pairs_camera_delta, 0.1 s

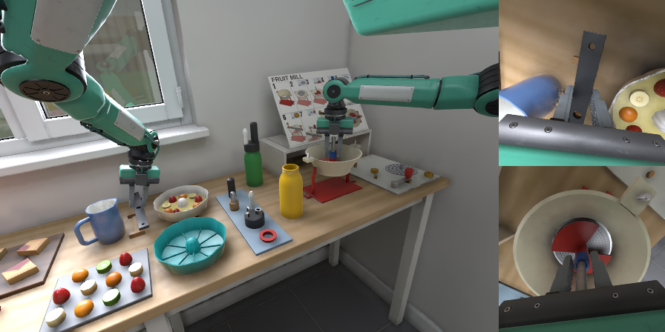R 287 -45 814, 8 92 38, 94 6 -34, 27. L -362 119 767, -18 95 24, 84 3 54, 26. Base. Camera 440, -8 -92 -39

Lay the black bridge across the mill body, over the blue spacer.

R: position x=+0 y=-1 z=-1 rotation rx=+0.0 ry=+0.0 rz=+0.0 grip=+17 | L: position x=+33 y=-40 z=-23 rotation rx=-0.6 ry=-5.9 rz=-2.6 grip=-26 | base forward=+0 left=+0 turn_left=+0.0
